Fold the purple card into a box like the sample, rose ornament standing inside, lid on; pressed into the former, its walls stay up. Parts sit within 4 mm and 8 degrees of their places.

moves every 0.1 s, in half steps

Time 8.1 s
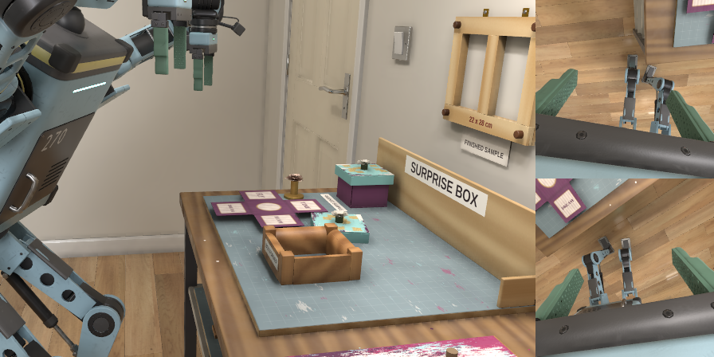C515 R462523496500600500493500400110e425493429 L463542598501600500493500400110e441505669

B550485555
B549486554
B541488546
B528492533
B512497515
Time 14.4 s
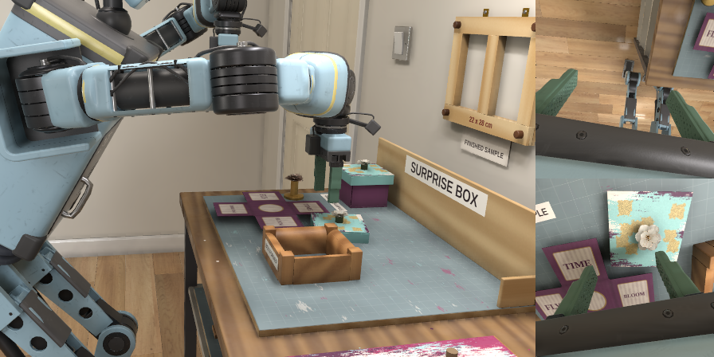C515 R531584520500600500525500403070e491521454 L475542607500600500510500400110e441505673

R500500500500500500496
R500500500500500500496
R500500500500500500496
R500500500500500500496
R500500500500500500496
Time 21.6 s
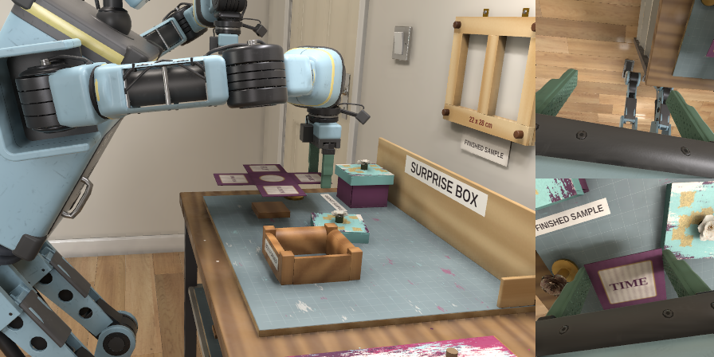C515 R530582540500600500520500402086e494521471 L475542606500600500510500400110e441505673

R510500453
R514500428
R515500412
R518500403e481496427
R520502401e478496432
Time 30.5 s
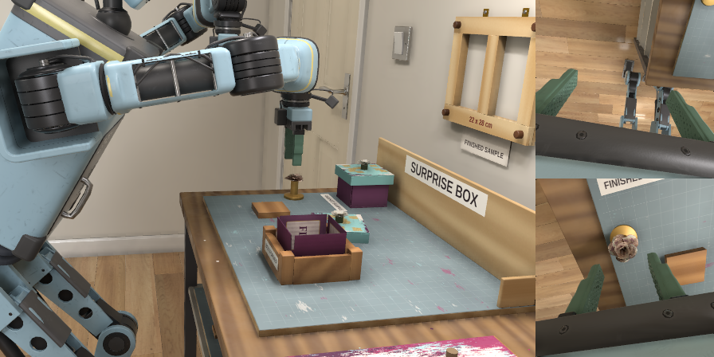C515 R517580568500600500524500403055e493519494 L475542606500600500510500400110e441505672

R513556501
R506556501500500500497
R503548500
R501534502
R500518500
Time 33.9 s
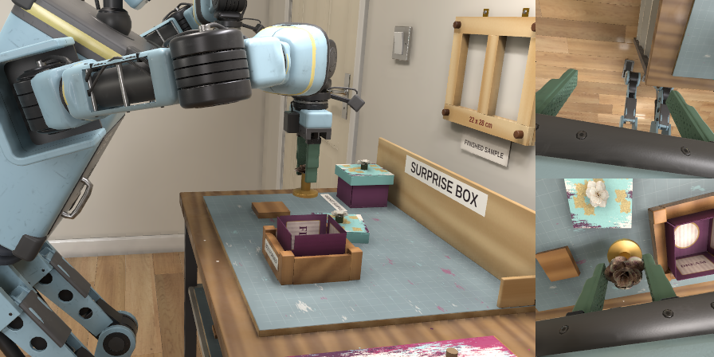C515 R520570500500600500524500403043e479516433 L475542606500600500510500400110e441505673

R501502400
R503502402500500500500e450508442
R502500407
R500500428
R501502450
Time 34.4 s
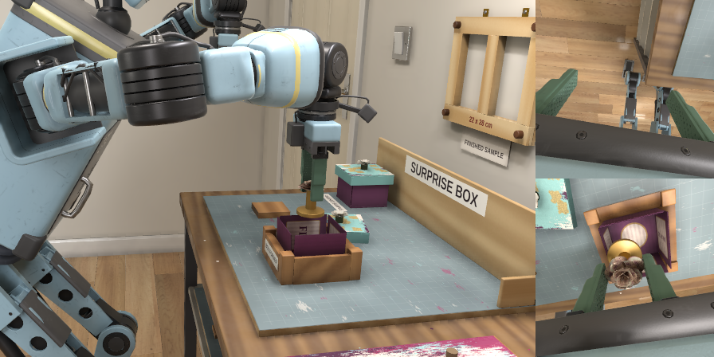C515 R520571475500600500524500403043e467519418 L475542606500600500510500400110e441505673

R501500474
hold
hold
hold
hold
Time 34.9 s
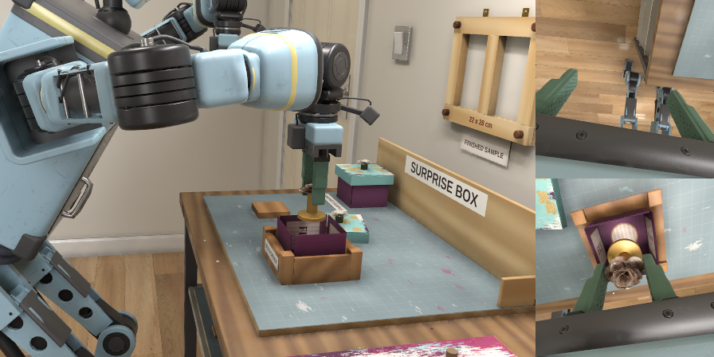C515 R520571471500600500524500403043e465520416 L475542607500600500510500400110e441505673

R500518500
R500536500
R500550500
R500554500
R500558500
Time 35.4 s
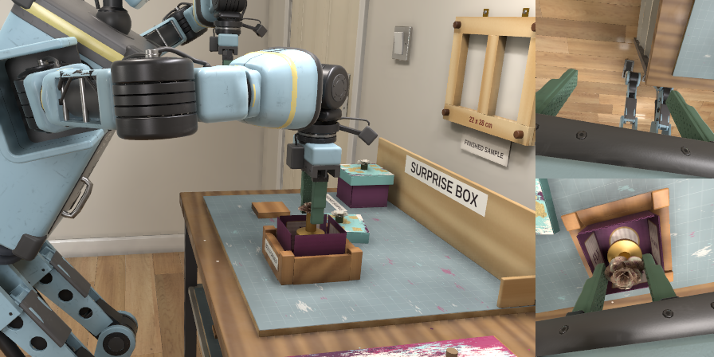C515 R520580471500600500524500403043e466524416 L475542606500600500510500400110e441505673

R500556500e504514499
R500546500e503508500
R500532500
R498522501
R500516500
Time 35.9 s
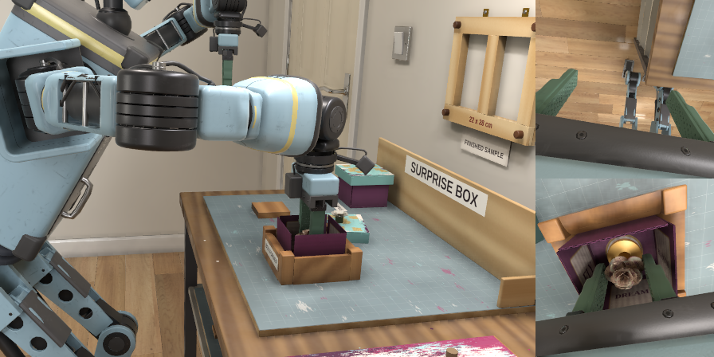C515 R520592471500600500524500403043e466527416 L475542606500600500510500400110e441505673

R500510500
hold
hold
R500500500
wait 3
R500500500500500500508
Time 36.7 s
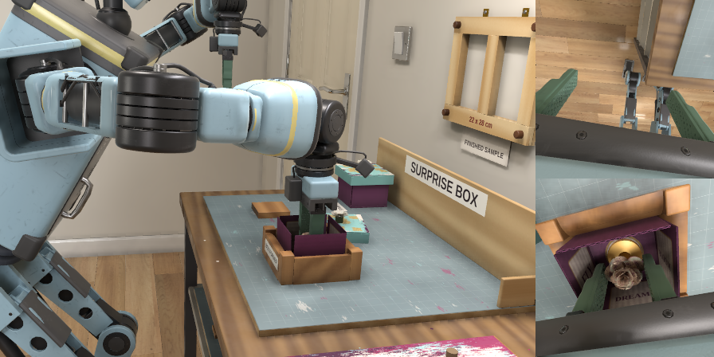C515 R520592471500600500524500403043e466527416 L475542606500600500510500400110e441505673

hold
hold
hold
R500492500
R500470500
R501446504
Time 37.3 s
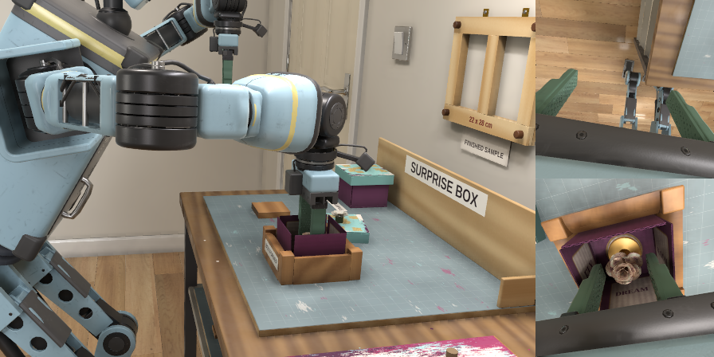C515 R520588471500600500524500403051e466526416 L475542606500600500510500400110e441505672

R505422514
R513424535
R525456568e543472545
R534492591500504500497e561482567
R537508602500512500500e564488577
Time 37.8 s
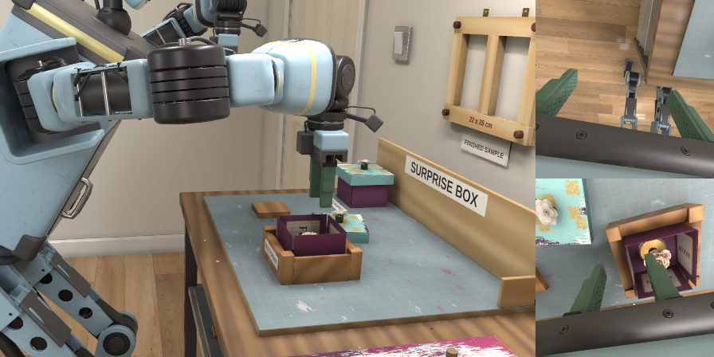C515 R525576485500600500523499403048e475520426 L475542606500600500510500400110e441505672

R536514600500520500500
R535516596500524500500
R532516588502522499500
R525514568502518499500
R517508544502512499497
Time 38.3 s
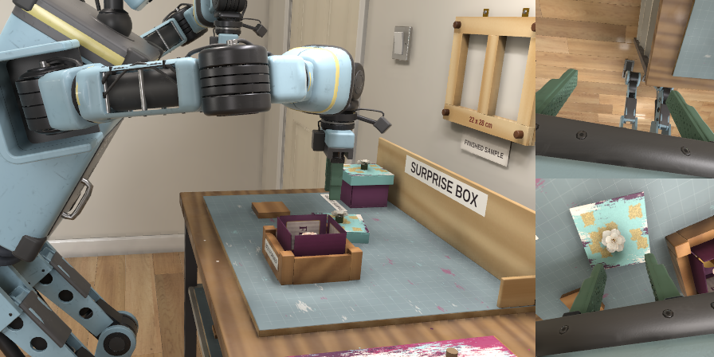C515 R534580510500600500503500400048e488520446 L476542607500600500510500400110e441505672

R509504519
hold
R499500498
R500500500500500500500
hold
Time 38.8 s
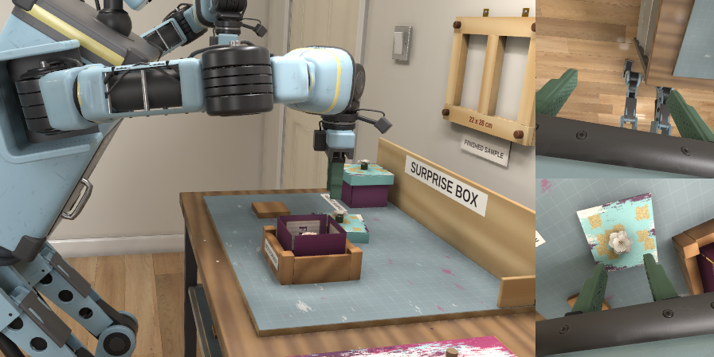C515 R534581512500600500502500400045e489521448 L475542606500600500510500400110e441505672

R500500500
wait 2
R510516500
R520532503500502500500
R518546501
R511548502500500500497
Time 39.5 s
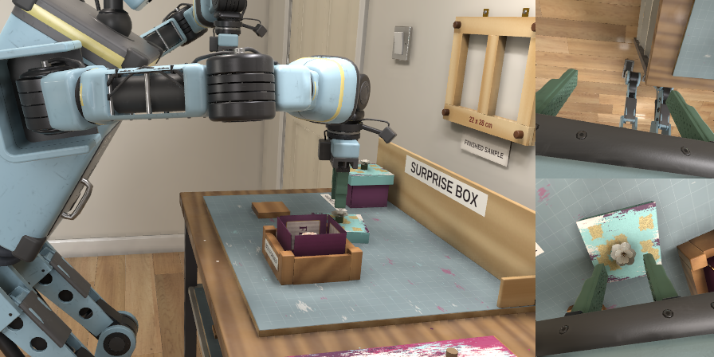C515 R537587512500600500501500400045e490524450 L475542607500600500510500400110e441505672

R503540500
R503528500e502508503
R500516500e500502500
R500504500e499500498
Re500500500
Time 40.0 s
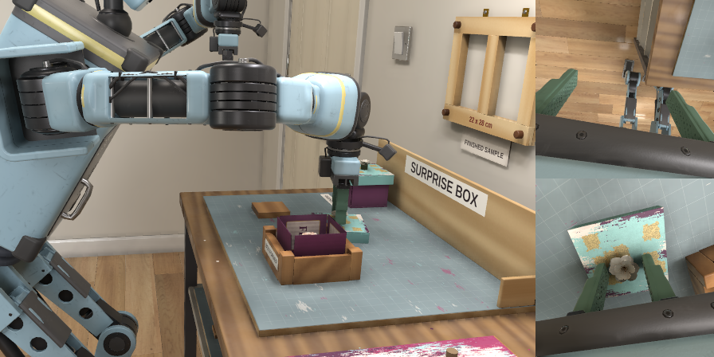C515 R537593512500600500501500400042e491527451 L475542606500600500510500400110e441505672

R500500500500500500496
R500502500
R500500500500500500496
hold
R500500500500500500496
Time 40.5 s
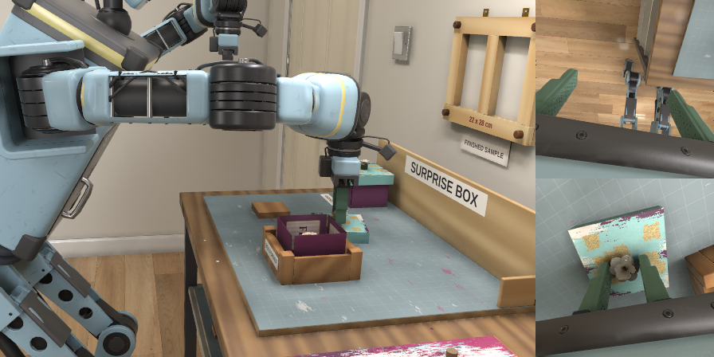C515 R538593512500600500501500400034e491527451 L475542606500600500510500400110e441505673

hold
R500500500500500500496
R500500500500500500505
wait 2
R500476500
R500448500502498499500
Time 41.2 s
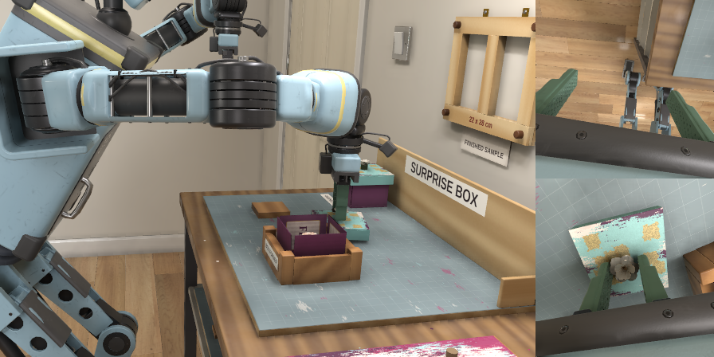C515 R538590512500600500502500400033e490526451 L476542606500600500510500400110e441505673

R499420498503496498500
R493408490503494498500
R484414467503490498500
R472434441505488496500e465470439
R464460420506488495500e452486416
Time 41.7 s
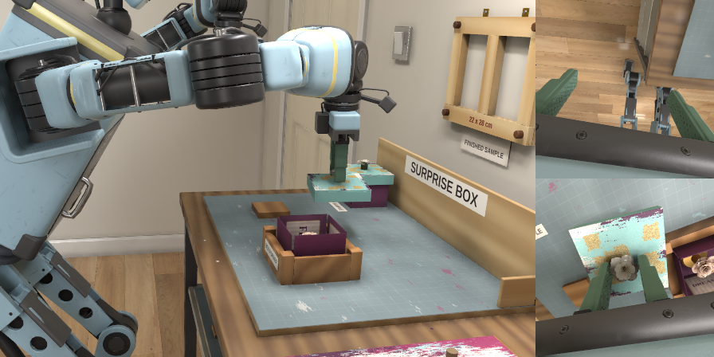C515 R534569503503600504510504401033e485517442 L476542607500600500510500400110e441505673

R459488409505488496500e441500409
R456502406505488496500
R457504407505488496500
R459504409505488496500
R460506415506490498500
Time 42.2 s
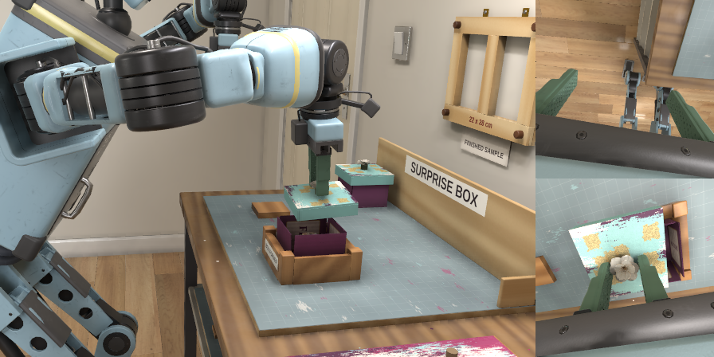C515 R523569478507599510521508403033e467520418 L475542606500600500510500400110e441505673

R468504432504492499500
R478502452502494499500
R490502475
hold
R500500500500500500500
hold
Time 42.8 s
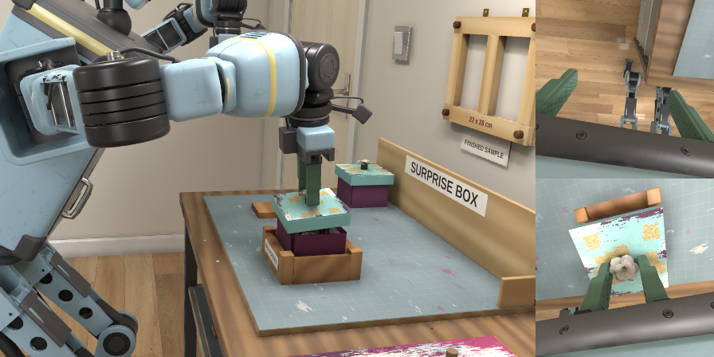C515 R519570469507599512524510404033e458524410 L475542607500600500510500400110e441505673

hold
R500504500
R501508502
R501512502
R501512502
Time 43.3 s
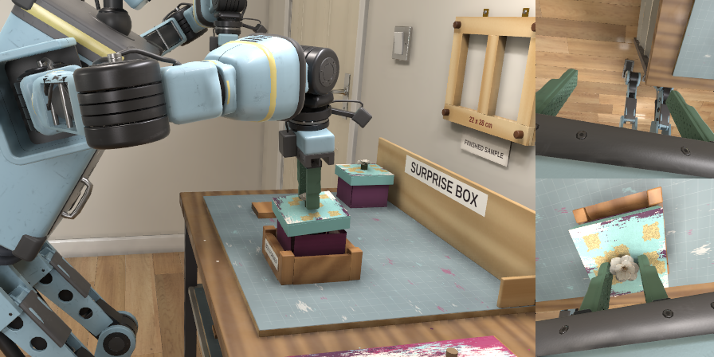C515 R519572469507599512524510404033e458524410 L475542606500600500510500400110e441505673

R501510502
R504506505
R506504508
R507504510
R506504508
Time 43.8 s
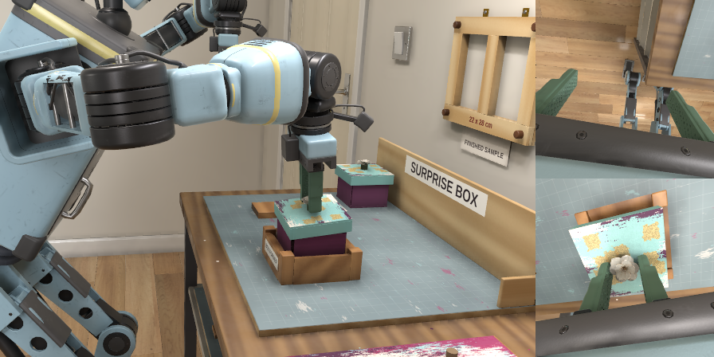C515 R520573471507599512525510404033e459525411 L475542606500600500510500400110e441505672

R503506508498500501500e507490507
R501508504495500504500e511492509
R501510502494500505500e511496509
R500512500492500506500
R500512500489500505500
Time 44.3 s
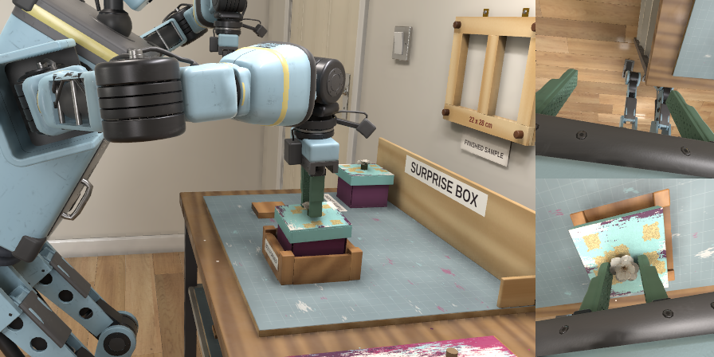C515 R520576471503600506524505403033e462523413 L475542606500600500510500400110e441505672

R500510500489500505500
R500512500494500505500
R500510500497500502500
R499510498497500502500
R499510498
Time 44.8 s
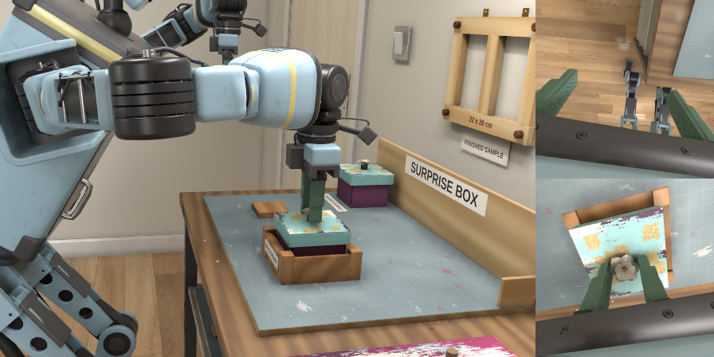C515 R520579471500600501524501403033e465523416 L475542606500600500510500400110e441505672

hold
R500504500
R500504500500500500500
hold
R500500500
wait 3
R500500500500500500514
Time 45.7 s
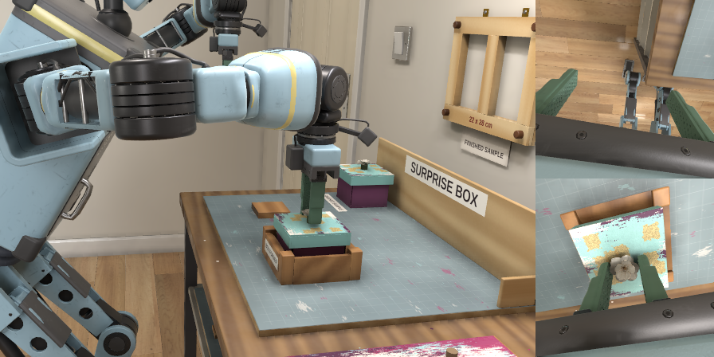C515 R520579471500600500524500403033e465523416 L475542606500600500510500400110e441505672

hold
hold
hold
R500498500
R500482500
R500460500500500500513
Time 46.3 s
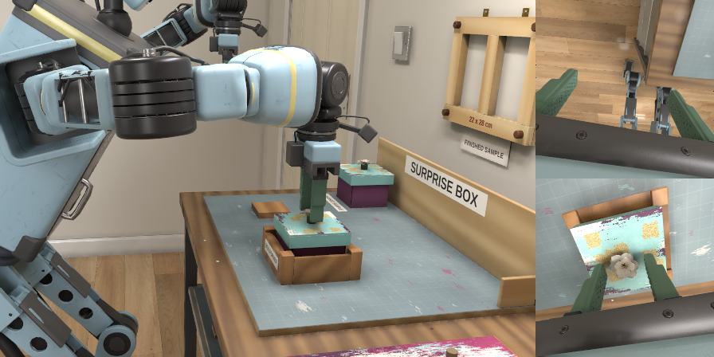C515 R520577471500600500524500403047e465523416 L475542606500600500510500400110e441505672

R490440497
R479428495500500500516
R476436495
R479454495
R489476498
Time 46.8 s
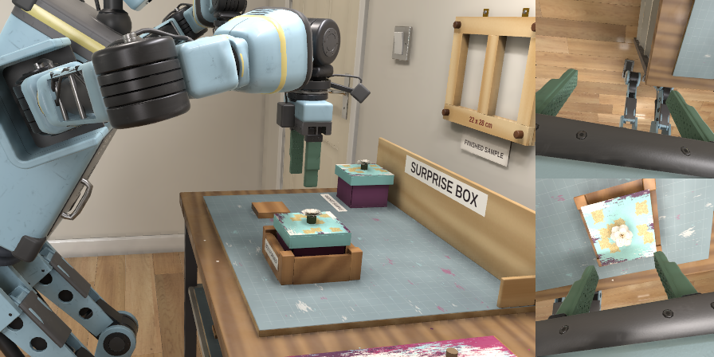C515 R515561470500600500524500403069e462519414 L475542606500600500510500400110e441505672

hold
R500500500
hold
hold
hold
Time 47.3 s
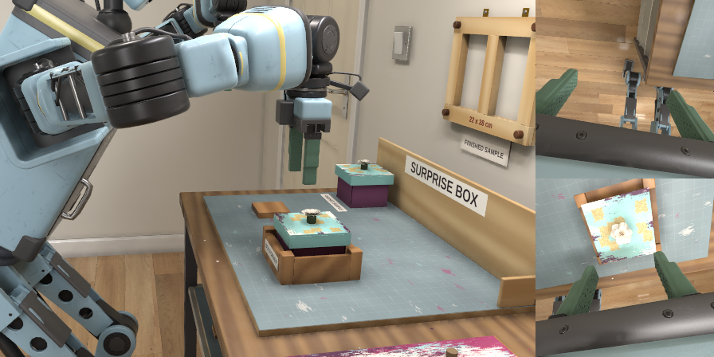C515 R515561470500600500524500403069e462518414 L475542606500600500510500400110e441505672

hold
hold
hold
hold
hold
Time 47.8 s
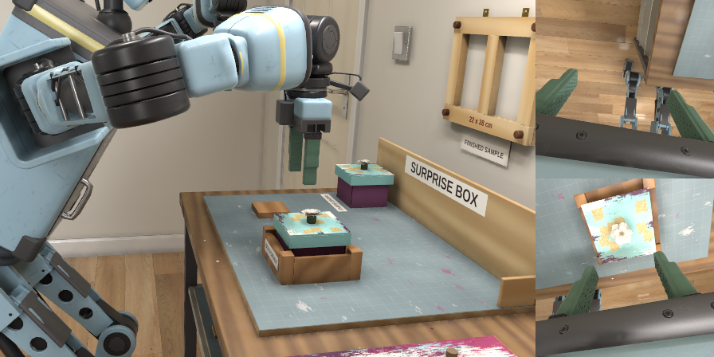C515 R515561470500600500524500403069e462518414 L475542606500600500510500400110e441505672

done
